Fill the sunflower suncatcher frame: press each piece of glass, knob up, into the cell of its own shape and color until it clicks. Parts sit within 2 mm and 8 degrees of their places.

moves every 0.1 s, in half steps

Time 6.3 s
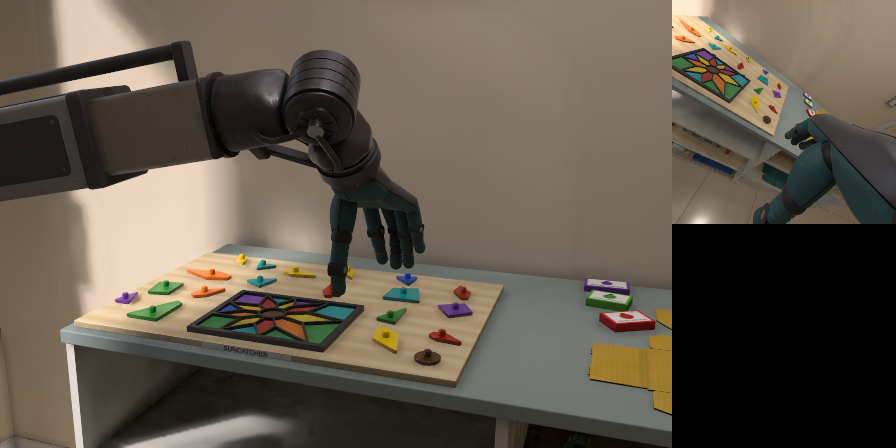C514 R512562450501600500551500586093t515490622i521603619m504605623r487605619l472601598e477517430

R500500502
R500494502
R500480502e500480500
R500464504e500464500
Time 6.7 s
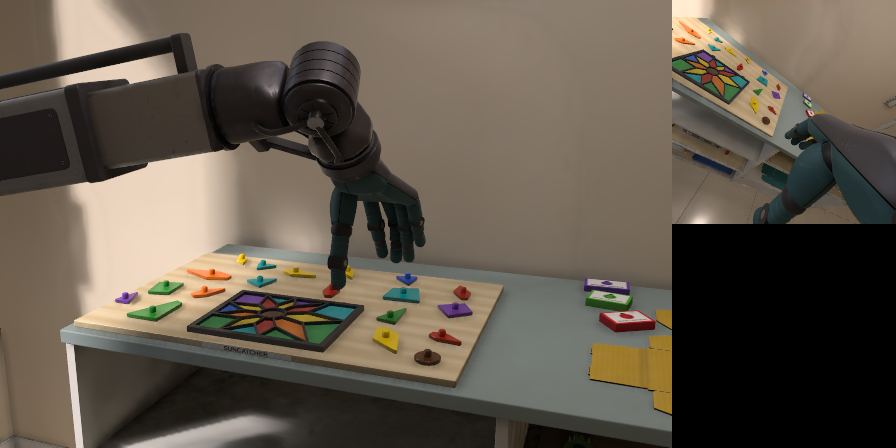C514 R512559449501600500551500586093t515490622i521603619m504605623r487605619l472601598e477515430

R500454504e500454500
R500452502e500452500
R498456502e498456498
R498468502e498468500
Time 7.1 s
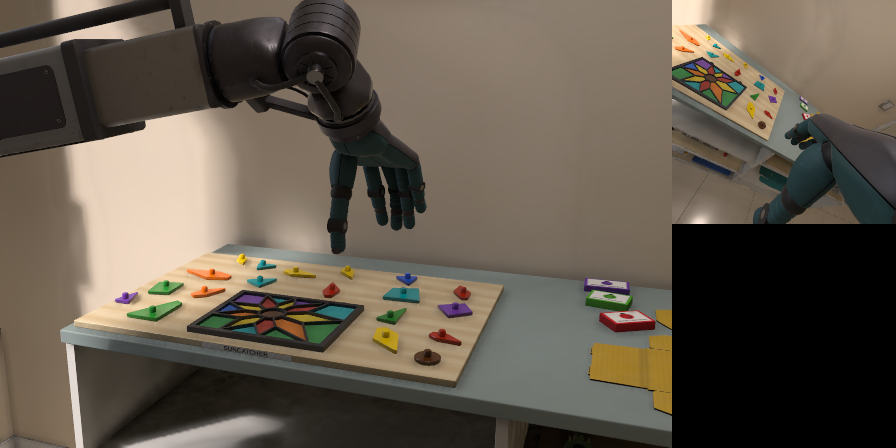C514 R512549450501600500551500586093t515490622i521603619m504605623r487605619l472601598e477505430

hold
hold
hold
hold
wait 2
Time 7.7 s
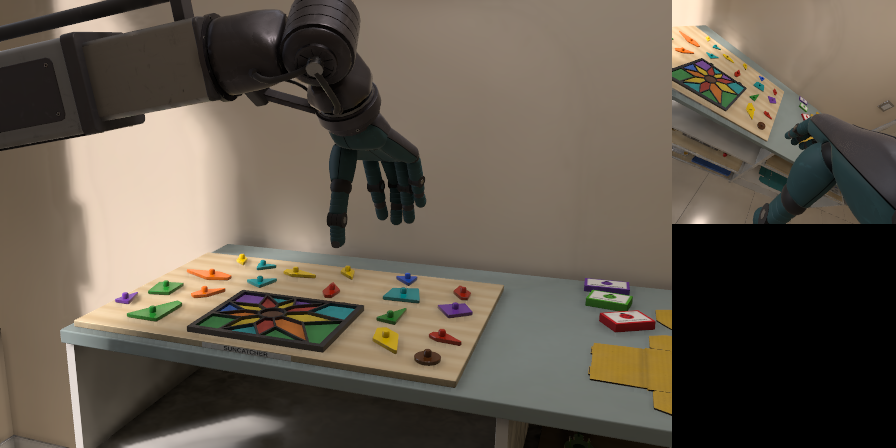C514 R512548449501600500551500586093t515490622i521603619m504605623r487605619l472601598e477504430

B500494500
B500483500
B501471501
B501461501
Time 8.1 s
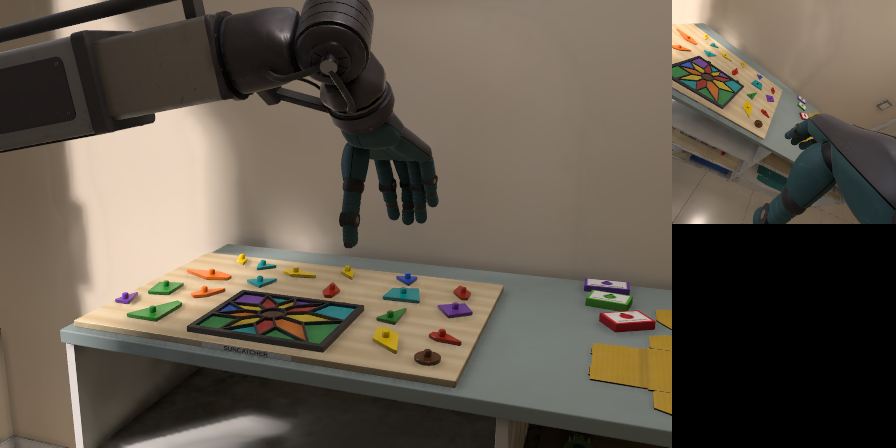C514 R517548447501600500550500586093t515490622i521603619m504605623r487605619l472601598e483504427

B501453501
B501447501
B502443501
B502442501
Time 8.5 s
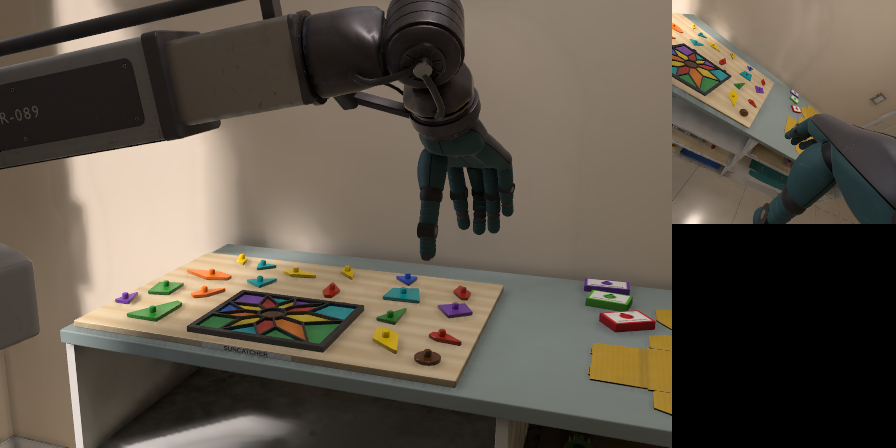C514 R537548436501600500550500586093t515490622i521603619m504605623r487605619l472601598e503504417

B502443501
B501448501
B501455501
B501464501
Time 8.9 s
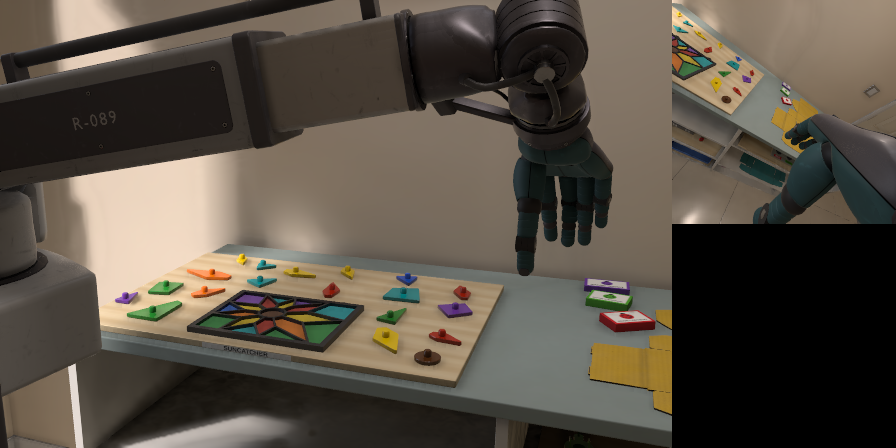C514 R558548426500600500550500587093t515490622i521603619m504605623r487605619l472601598e522503406

B501474501
B500486500
hold
hold
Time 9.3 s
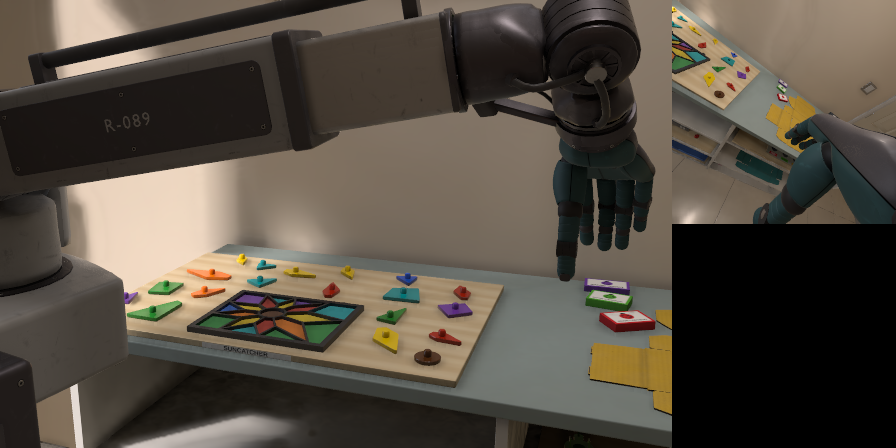C514 R564548422500600500550500587093t515490622i521603619m504605623r487605619l472602598e528503403

hold
R504500502
hold
hold
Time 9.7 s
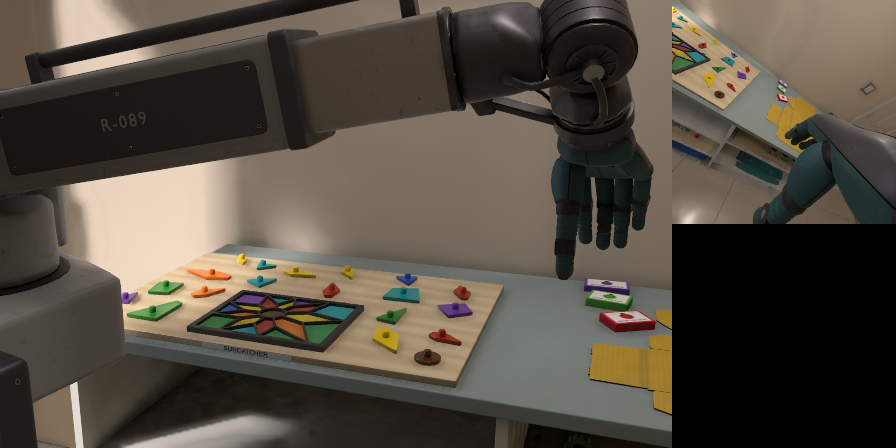C514 R564548423501600500550500587093t515490622i521603619m504605623r487605619l472602598e529503403

hold
hold
Ri499500500m500494501r500499500
Ri497500500m500474499r500482503l500494503
Ri495500500m501447484r501452496l501474507
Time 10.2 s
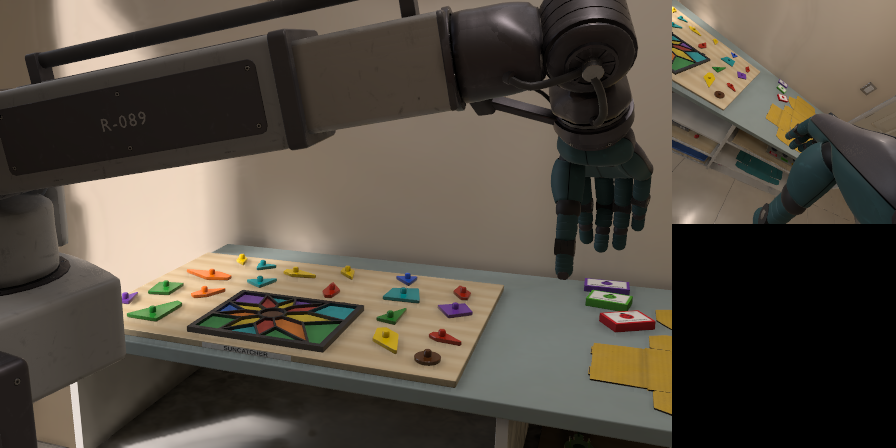C514 R564548423501600500550500587090t515490622i519603619m504588623r487594622l472598600e529503403

Rm502442468r502438475l507445495
Ri497500500m502460467r503449462l509442475
Rr503473464l508460467
Rm501495490r501491483l504485479
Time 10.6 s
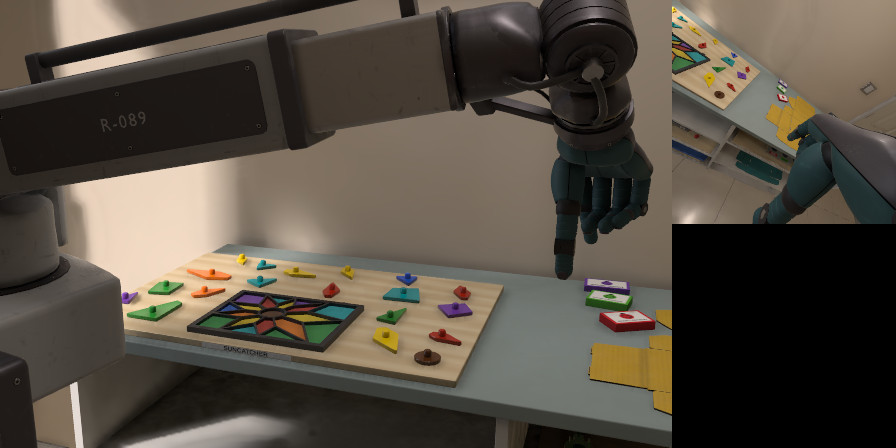C514 R564548423501600500550500587065t515490622i516603619m506537589r491533584l480535578e529503403

Rr501498495l503496490
R501500506t500502500i500499501r500499495l502499495
R501502522500502500500t500505500i500496501l501499496
R499506542500504500500t500508500i500493502
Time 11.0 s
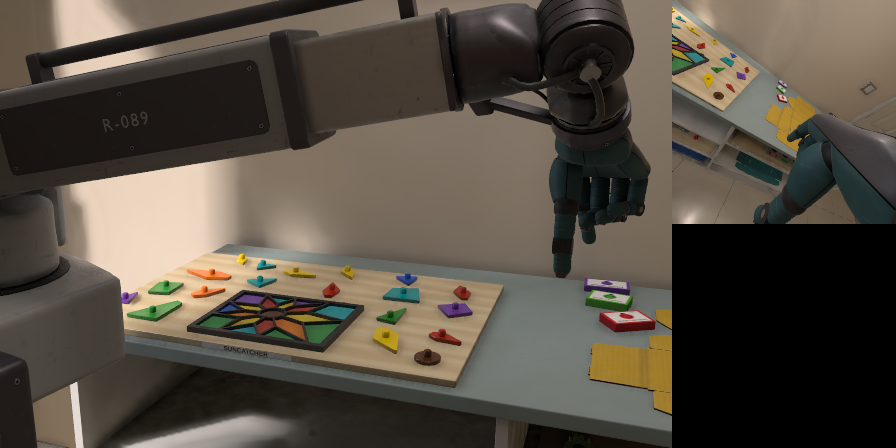C514 R564548426500600500551500586060t515494622i515600619m506536587r491532579l482532571e529504404

R496510569500508500500t500510500i500491503
R494514591500510500500t500510499i500493502
R496518607500510500500t500511493i500493499
R497520613500512500500t500511487i500491492
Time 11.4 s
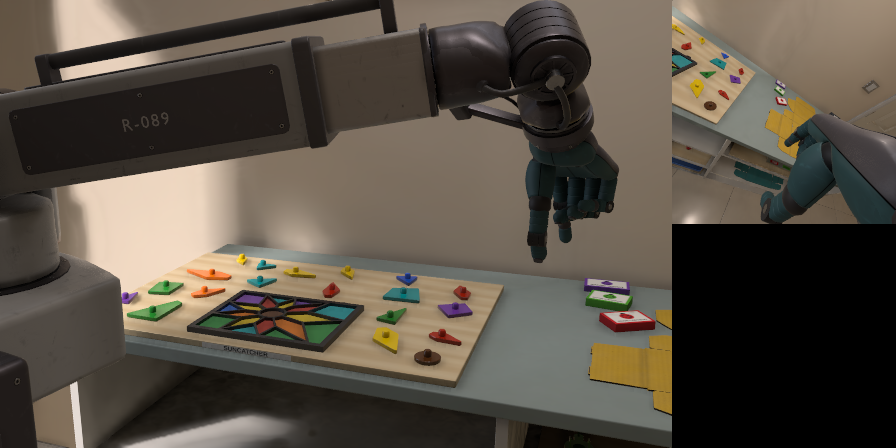C514 R563551442500600500556500583044t515505620i515592622m506536587r491532578l481532570e526506420

R495520617500512500500t500509487i500490487
R493522616500512498500t501509490i501490485
R495524615500512498500t501509494i501490491
R495526615502512500500t501510496i501490496
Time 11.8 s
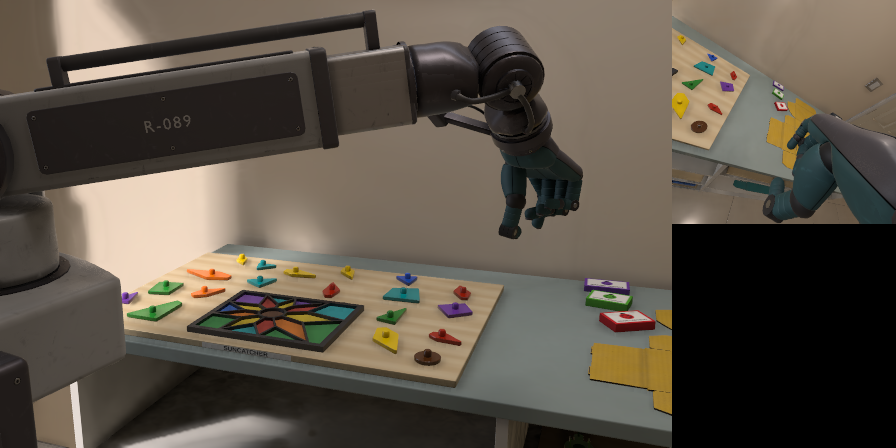C514 R562557470500600499564501577022t516520606i516577606m506536587r491532578l481532570e522510441

R495528615502512500500t501510498i501490499
R497530615500514500500t501504499i501494499
R497532615500514500500t501503499i501495499
R497534615502512498500t500501500
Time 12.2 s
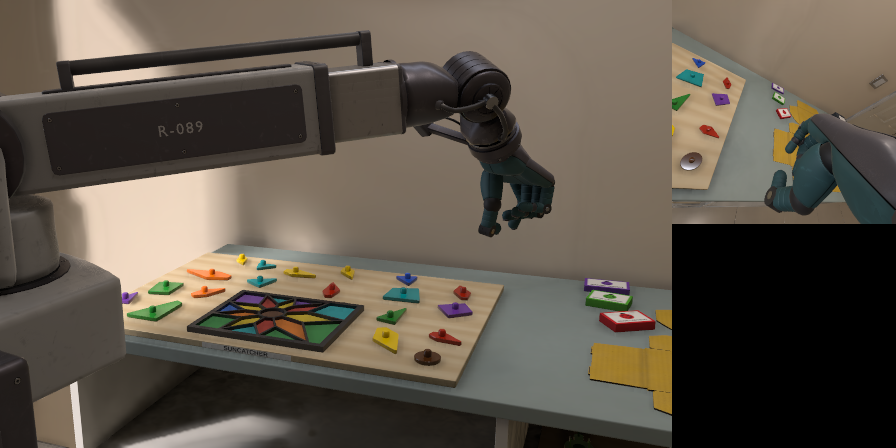C514 R561563494500600499571501570011t518526604i518568605m507536587r491532578l481532570e520515462

R495538613502512498500t500502500
R497538611500512500500t500499500i500498500
R496542609500512500500t500501499i500496499m500499496r500499496l501500497
R496546609502512500500t500499500i499500500m499500500r500500499l501500500
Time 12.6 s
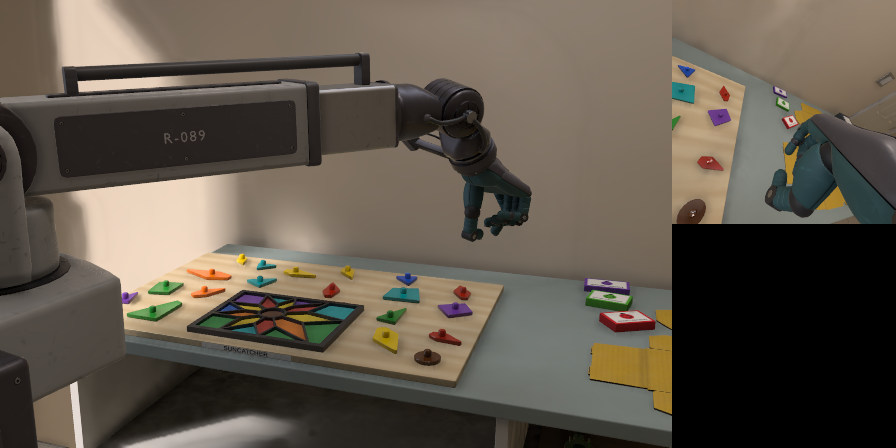C514 R560572518500600499577500563008t517527604i518565605m507536585r491531577l482532569e519522484

R496550607502512500500t500501500i500501500m500500501
R498552605500512498500r500500501
R497558601500512498500
R497562599500512500500
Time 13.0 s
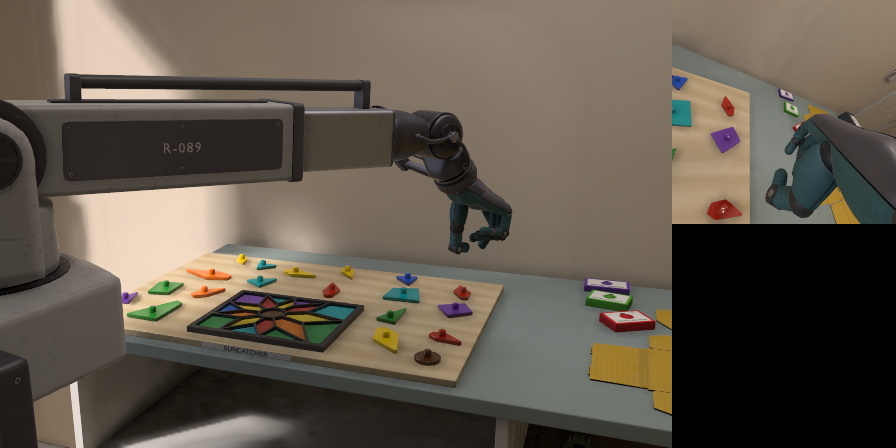C514 R559582538500600499582500557008t517528604i518567605m507536586r491531578l482532570e518532505

R497568595502512500500
R496574587502512500500
R496574575500512500500
R497572563500510500500
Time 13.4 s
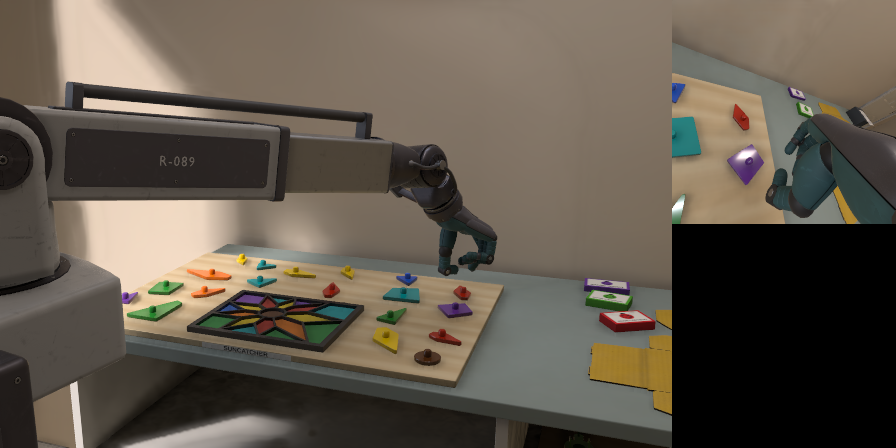C514 R558600559500600499587500548008t517528604i518567605m507536587r491531578l482532570e518545523

R499560544500508500500
R499544528
R500524516502502498500
R499514508
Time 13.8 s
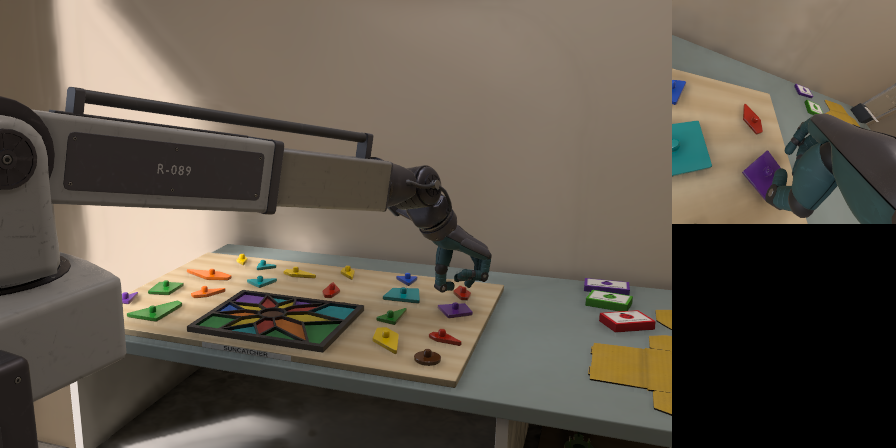C514 R558608564501600500589499546008t517528604i518567605m507536587r491531578l482532570e517554531

R500512502500502500500
R502512500
R500510500
R500506500
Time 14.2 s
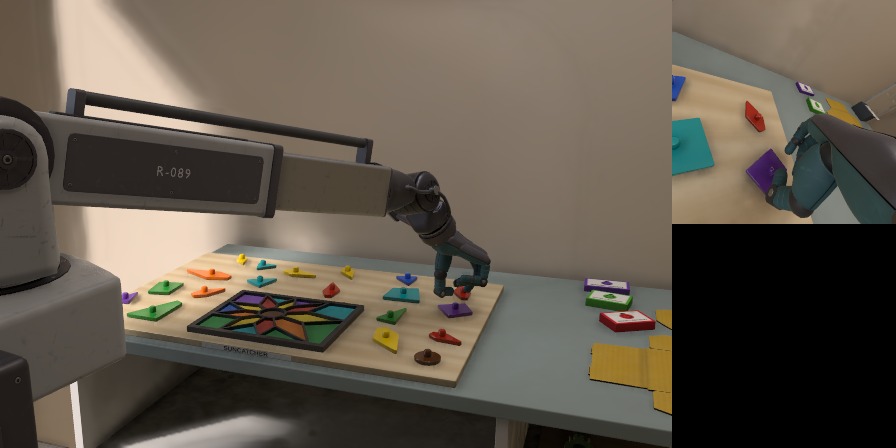C514 R558610564500600500589500545008t517528604i518567605m507536587r491531578l482532570e517556531

hold
R502502500
hold
hold
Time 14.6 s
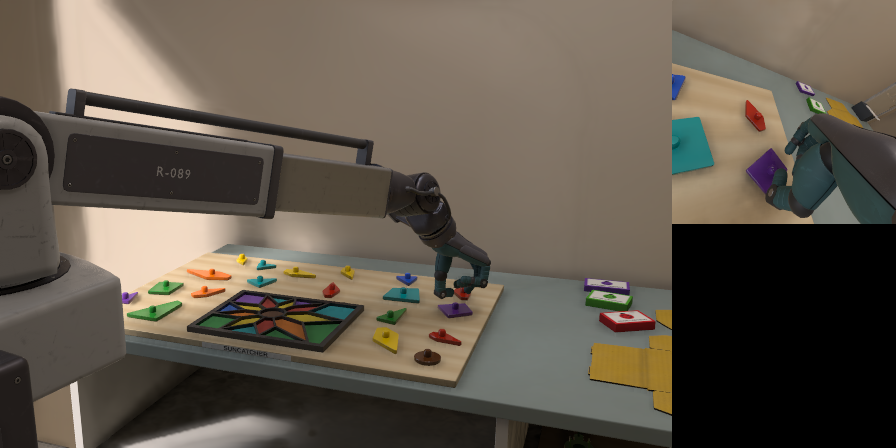C514 R558611564500600500589500545008t517528604i518567605m507536587r491531578l482532570e517556531

R500510500
R498522498
R498528498502500500500
R500528498
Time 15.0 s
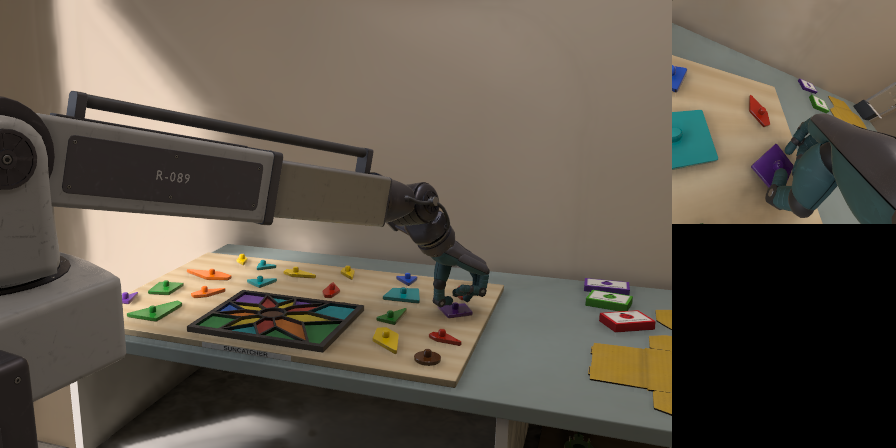C514 R558615564500600501589499545008t517528604i518567605m507536587r491531578l482532570e517560531

R502524500
R502522500
R500516500
R498516500i499502502
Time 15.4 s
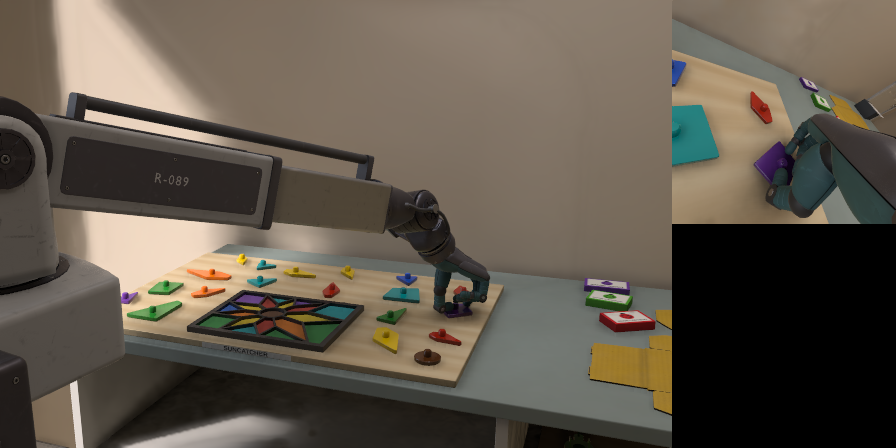C514 R558617564501600501589498545008t517528603i518566603m507536587r491531578l482532570e517562530

hold
Ri499502503
Rt500499502
hold
Ri499502504
Ri499503504
Rt501499502i499503504
R498512500t501503501i500499502
R494504503496498502500t500505500i500497501
R492502503i500496500
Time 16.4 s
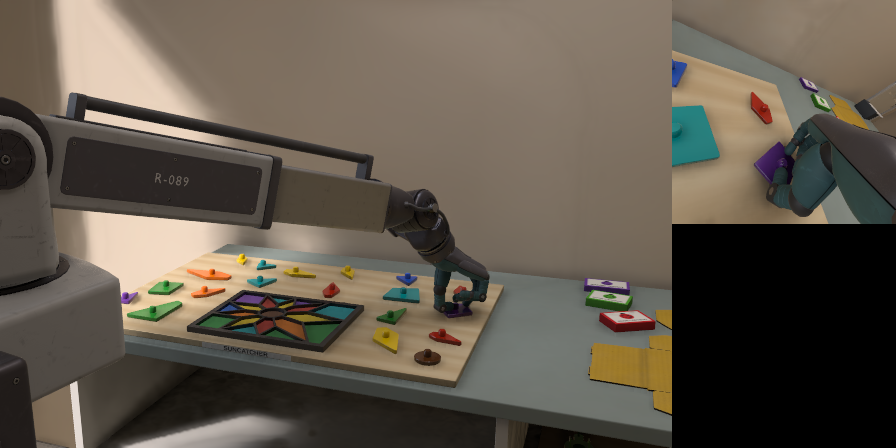C514 R558617564501600501589499545005t518531604i518565604m507536587r491531578l482532570e517562531

Rt500504500i501496500
R500502500498500500500i500496500
Ri500496500
Rt500497500i500496500
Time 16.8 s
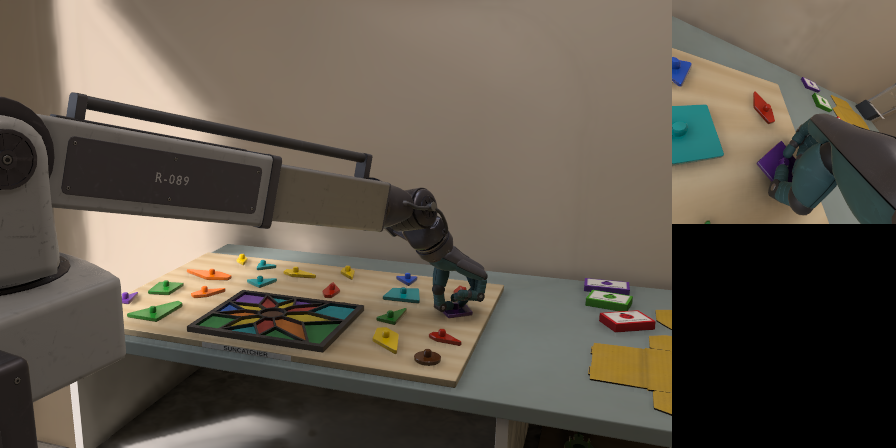C514 R557617564501600500589500546000t517534604i519559604m507536587r491531578l482532570e516562531

Ri501496499
Rt500500499i500500499
R500502500t500504498i500498498m500500498r500499498l501500499
Ri500498499m500498496r500499496l501499497
Rt500503499m500498496l501499496
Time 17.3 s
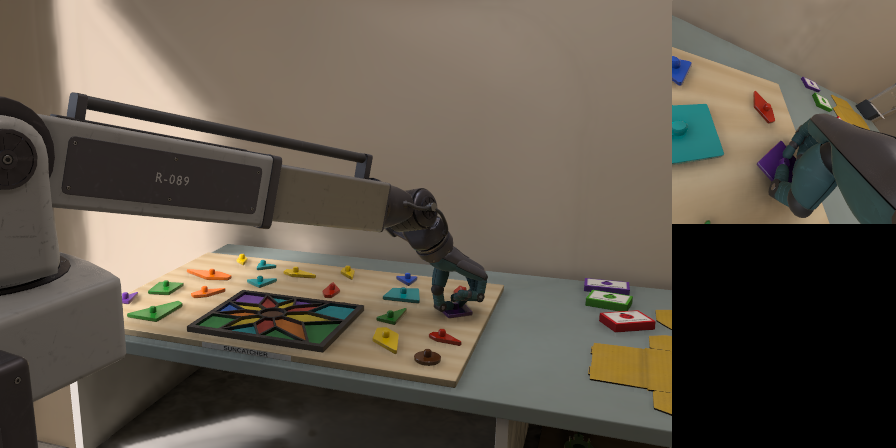C514 R557617564500600500589500546000t517534603i519558603m507536585r491531577l482532569e516562531

Rm500498496r500499496l501499496
R500498502t500502499m500498496r500499496l501500497
R500494502m500499496r500499496l501500497
R502488500i501496498m500499496r500499496
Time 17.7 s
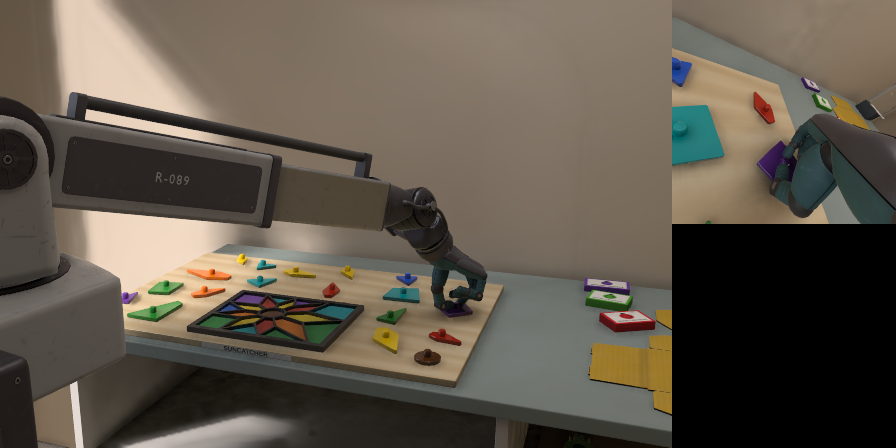C514 R557616564500600500589500546000t517535604i519558604m507533580r491530572l483531564e516561531

R502486500
R500486500m500500497r500500496l501500499
R500490500
hold
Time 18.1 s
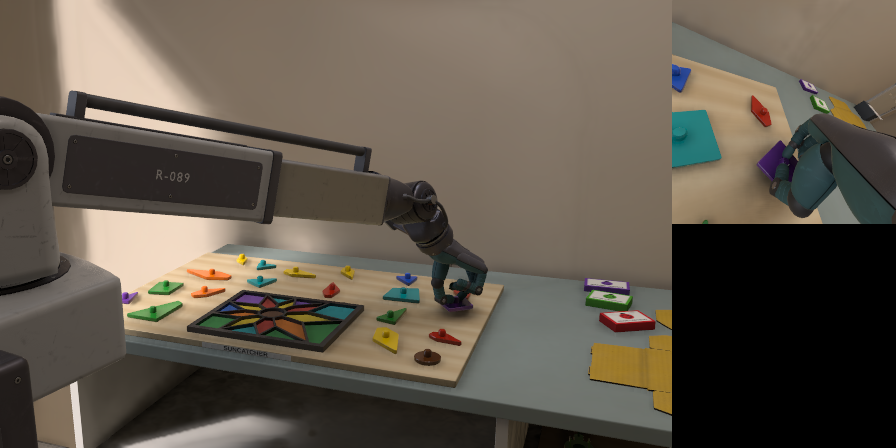C514 R557614564501600500589500546000t517535604i519558604m507533576r492529570l483531561e516559531

hold
hold
R494488503
R486478504500496500500
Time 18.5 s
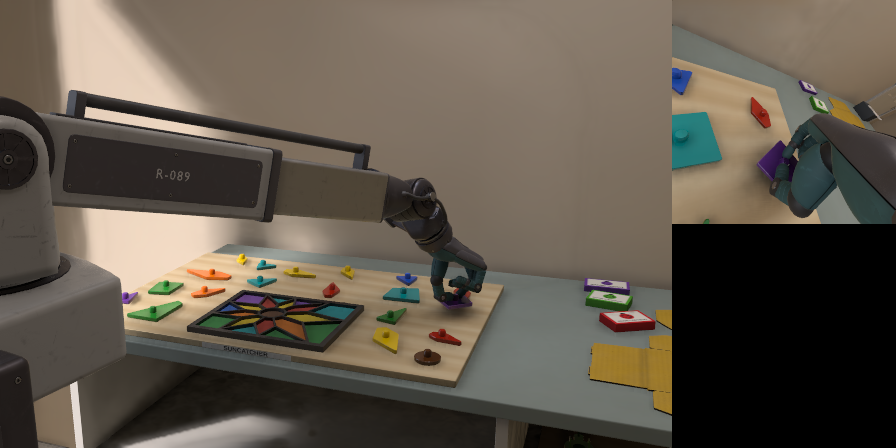C514 R556612565501600500589500546000t517535604i519558604m507533576r492529569l483531561e516558531

R470474503500490500500
R452476505500484502500
R429476510500478502500
R409476514500472500500
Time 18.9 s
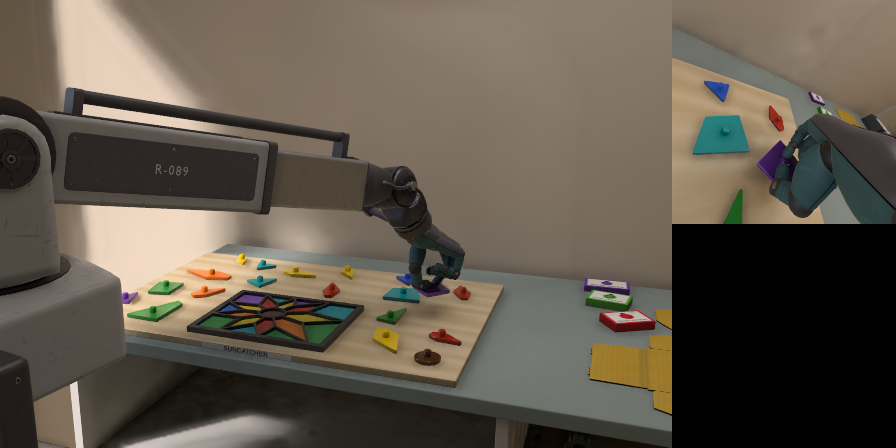C514 R544607566500600499582500558000t517535604i519558604m507533576r492529569l483531561e508553529

R397482514500468500500
R391490514500466502500
R389496515500464502500
R389496515500464502500
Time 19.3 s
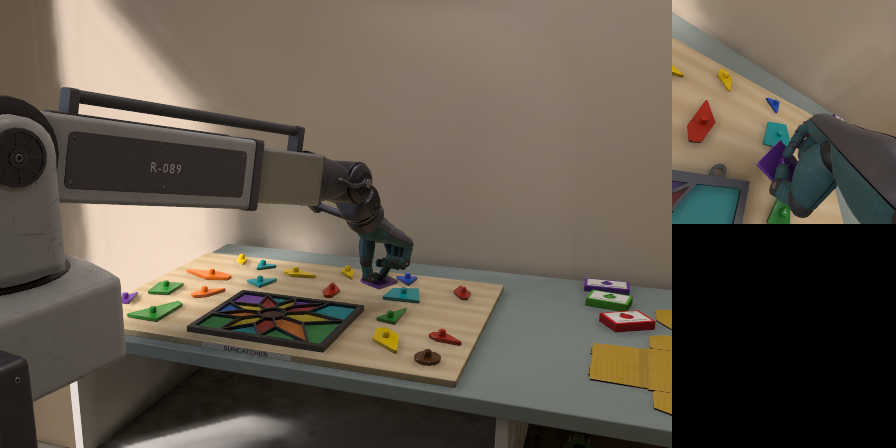C514 R520605569501600499564500576000t517535604i519558604m507533576r492529569l483531561e491551526

R391498514500466502500
R391500514502466502500
R391502516502464502500
R389504517500464502500
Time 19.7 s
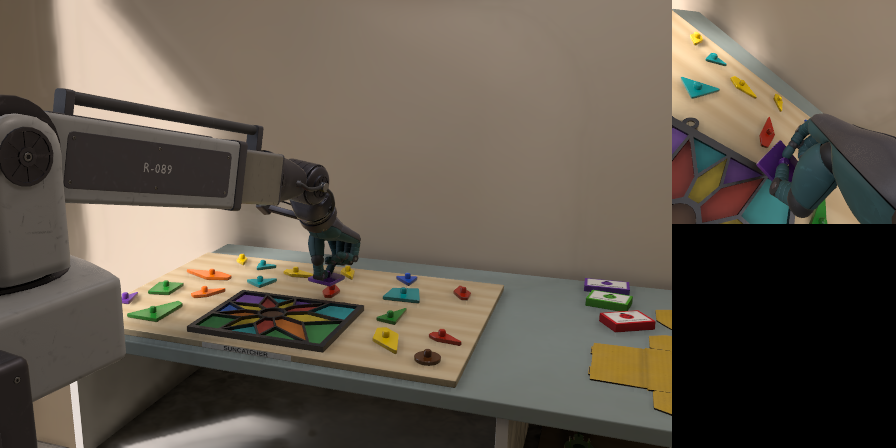C514 R499604572501600500546499589000t517535604i519558604m507533576r492529569l483531561e476550524

R389508515500464502500
R391510514500466502500
R401508513500468502500
R413508512500470502500
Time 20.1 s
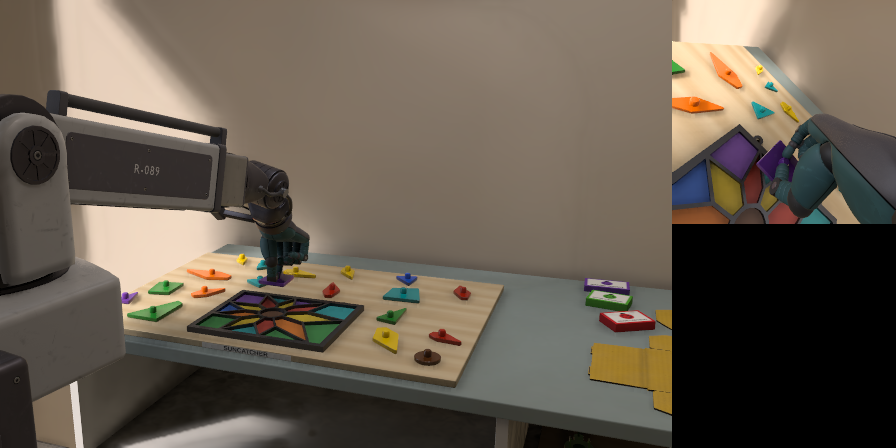C514 R474606575502600500520499598000t517535604i519558604m507533576r492529569l483531561e462551525

R431508510500476502500
R451508508500484502500
R470510505500492502500
R486514502500496502500
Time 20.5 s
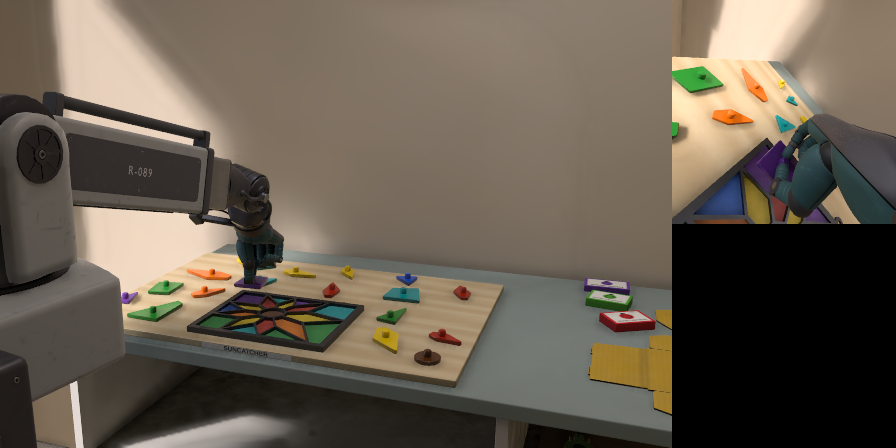C514 R464608577502600501510499600000t517535604i519558604m507533576r492529569l483531561e455552525

R496516500
R502514502
R502512502
R502508500
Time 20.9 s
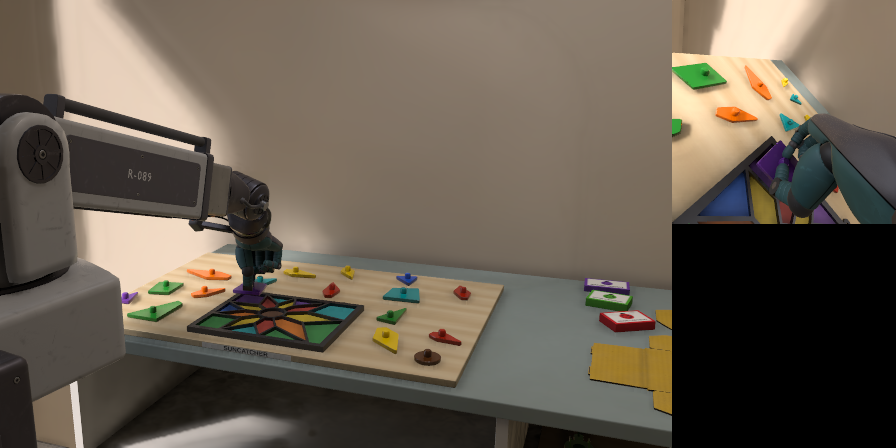C514 R463611577501600501509499600000t517535604i519558604m507533576r492529569l483531561e455555526

R502504500
hold
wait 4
R504500500
hold
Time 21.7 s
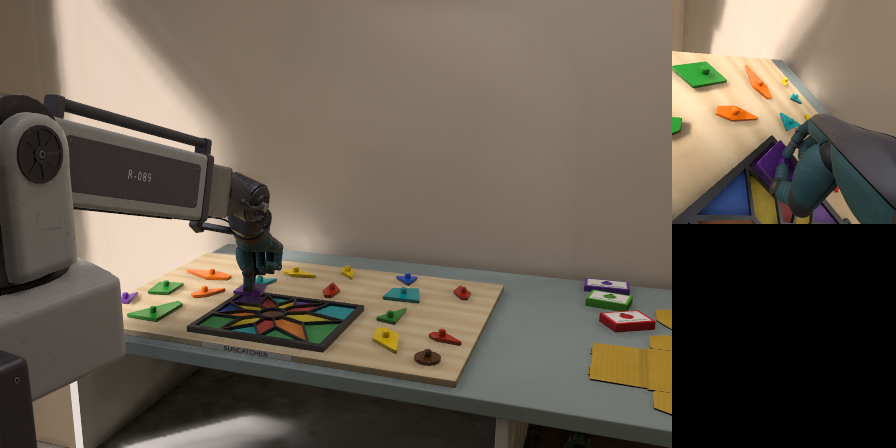C514 R464611577501600501509499600000t517535604i519558604m507533576r492529569l483531561e455555526

hold
hold
R498506502498498502500
R496512504
R498514502
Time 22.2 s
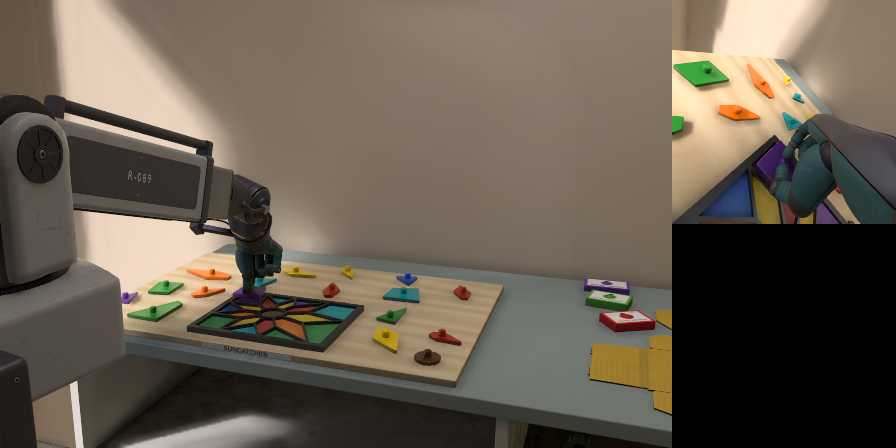C514 R463613577500600500508500600000t517535604i519558604m507533576r492529569l483531561e455556526

R502512500
R502512500
R502512502
R502514502
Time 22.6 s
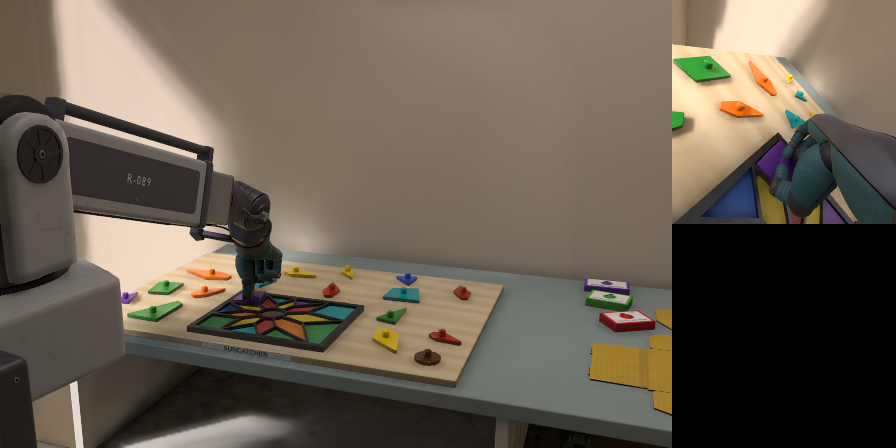C514 R463616577500600500508500600000t518535604i519558604m507533576r492529569l483531561e455559527

R502516500
R502518500
R502524500t500501500r500500498
hold
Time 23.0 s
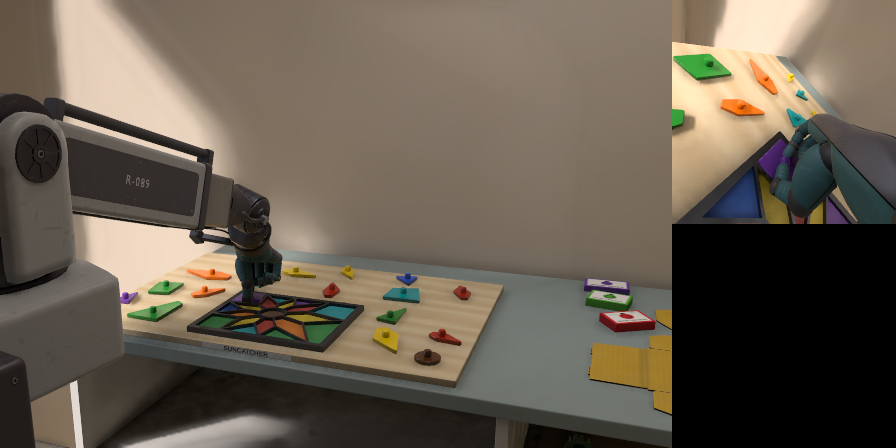C514 R463617577500600500508500600000t518536602i520558602m507533576r492529569l483531561e455560527

hold
R504510500
R502498500
R502490500
